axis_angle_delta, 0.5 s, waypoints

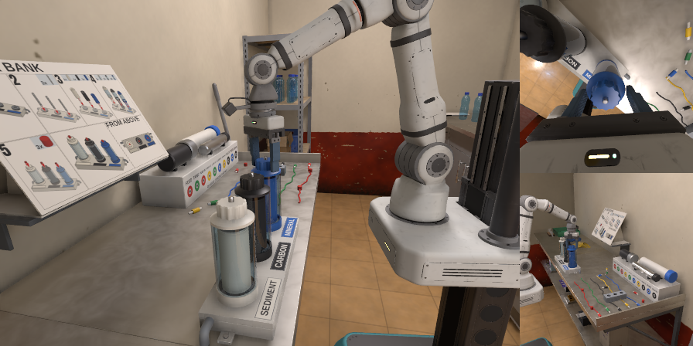R 489 111 208, -2 1 -100, 63 -77 -2, 72. Base. Camera 431 832 413, 9 -95 -30, -100 -9 -3

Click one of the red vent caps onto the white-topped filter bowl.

position: 0.8 -3.6 5.0; rotation: 0.58 -0.35 -0.73 6.4; gripper: 6.6
base: 0.0 0.0 0.0
